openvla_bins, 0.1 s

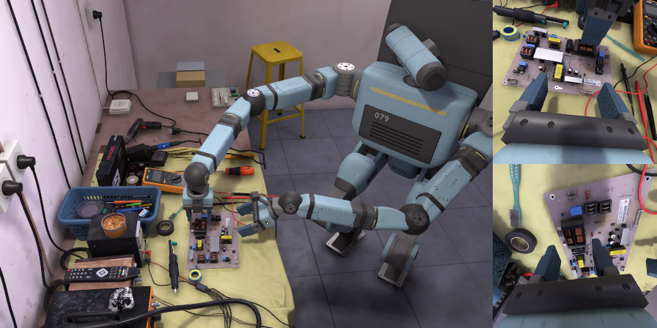R -155 169 1355, -2 78 63, 100 -1 5, 54. L -13 189 1351, -89 38 26, -4 -63 77, 84. Camera 1065, 2 -77 -63

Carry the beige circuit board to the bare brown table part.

128 128 128 128 128 128 146 125 130 126 128 125 132 227
